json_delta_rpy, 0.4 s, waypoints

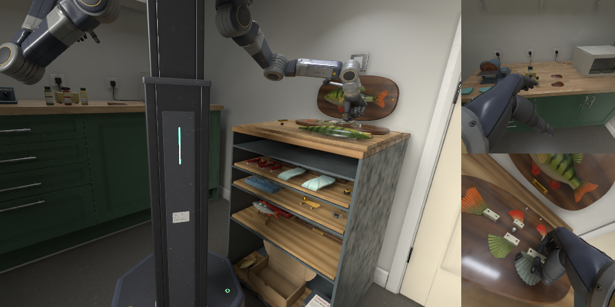R 55 -757 904, -1 1 -100, 43 -90 -1, 3, tips 18 33 106, 18 58 109, 7 45 63, -10 42 56, -22 42 51. L 400 318 1209, 51 -39 -76, -77 -61 -21, 96, tips 15 12 123, 21 -106 124, 4 -106 125, -13 -107 122, -28 -104 102. Base. Camera -754 39 1010, 92 -29 -26, -29 -96 4

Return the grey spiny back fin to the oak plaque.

{"right": {"position": {"x": -0.4, "y": 1.3, "z": -11.4}, "rotation": {"roll": 0.0, "pitch": 0.0, "yaw": -0.1}, "grip": 0.01, "thumb": {"thumb_x": 0.1, "thumb_y": 5.9, "thumb_z": -3.2}, "index": {"index_x": 1.0, "index_y": -6.8, "index_z": -3.5}, "middle": {"middle_x": 0.0, "middle_y": -0.7, "middle_z": -0.2}, "ring": {"ring_x": -0.1, "ring_y": 0.2, "ring_z": -0.1}, "little": {"little_x": 0.4, "little_y": 0.0, "little_z": -0.1}}, "left": {"position": {"x": 0.1, "y": 0.6, "z": -0.2}, "rotation": {"roll": -0.1, "pitch": 0.0, "yaw": 0.0}}}
